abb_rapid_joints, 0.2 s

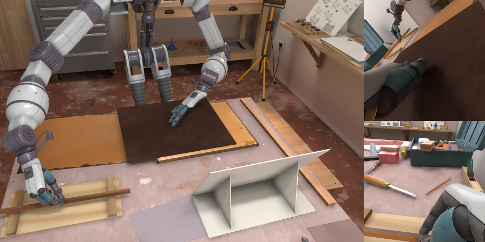R joints 61 54 -41 47 96 -40 -2, 821 -655 814, 16 44 -88, 94 -35 -1, 0, tips 21 45 153, 24 70 155, 9 54 80. L joints 18 30 -32 119 43 -55 -34, 476 22 741, 18 -12 -98, -36 92 -18, 36, tips 72 -128 91, 38 -178 119, 6 -190 125. Torso joints 510. Base. Camera 1664 -587 1678, -74 35 -57, 42 91 2
T_ROB_R: MoveAbsJ [60.6,53.6,-41.0,47.0,95.8,-40.0,-2.3], vmax, fine, tool0;
T_ROB_R: g_MoveTo 0.0;
T_ROB_R: Set_thumb [21.2,45.5,152.9];
T_ROB_R: Set_index [24.4,69.8,154.9];
T_ROB_R: Set_middle [8.9,54.2,80.3];
T_ROB_L: MoveAbsJ [18.0,30.5,-32.0,118.7,43.4,-55.4,-33.6], vmax, fine, tool0;
T_ROB_L: g_MoveTo 35.6;
T_ROB_L: Set_thumb [71.9,-127.7,91.5];
T_ROB_L: Set_index [37.7,-177.5,119.3];
T_ROB_L: Set_middle [6.3,-189.9,125.2];
Set_torso [510.2];
Set_base [0.0,0.0,0.0];

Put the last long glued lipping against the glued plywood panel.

T_ROB_R: MoveAbsJ [60.7,55.4,-41.6,50.9,94.1,-40.3,1.9], vmax, fine, tool0;
T_ROB_R: Set_thumb [22.4,56.3,149.4];
T_ROB_R: Set_index [26.4,57.7,150.9];
T_ROB_R: Set_middle [8.9,55.0,79.1];
T_ROB_L: MoveAbsJ [19.0,29.7,-32.9,118.3,40.8,-58.6,-32.1], vmax, fine, tool0;
T_ROB_L: g_MoveTo 20.4;
T_ROB_L: Set_thumb [71.9,-127.7,91.6];
T_ROB_L: Set_index [37.7,-172.5,123.3];
T_ROB_L: Set_middle [7.3,-181.8,133.8];
